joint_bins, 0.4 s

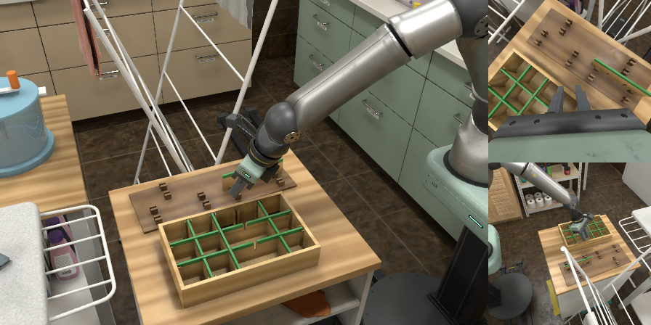R joints -17 37 -29 101 -5 27 48, 628 -114 107, 29 -34 -89, -74 -67 1, 22. Torso joints 526. Camera 916 617 787, -30 -73 -61, -93 38 0

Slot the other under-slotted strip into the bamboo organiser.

184 106 174 154 124 97 51 51 128
